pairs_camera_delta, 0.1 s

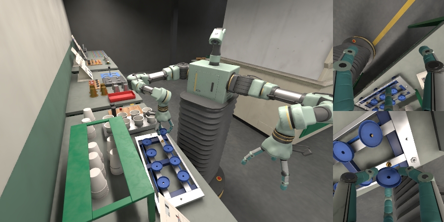R -24 123 959, -2 87 50, 57 -39 72, 52, tips 0 -35 146, 30 16 146, -29 16 146. L 399 226 610, -3 87 49, 18 49 -85, 142, tips 0 82 147, 71 -41 147, -71 -41 147. Base. Camera 708, 2 -87 -49

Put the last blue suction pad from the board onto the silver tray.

R: position x=-2 y=+34 z=+20 rotation rx=-0.1 ry=+0.0 rz=+0.0 grip=-15 thumb thumb_x=+0 thumb_y=+3 thumb_z=-1 index index_x=-4 index_y=-3 index_z=-1 middle middle_x=+4 middle_y=-2 middle_z=-1 | L: position x=+0 y=+0 z=+0 middle middle_x=+0 middle_y=+0 middle_z=+0
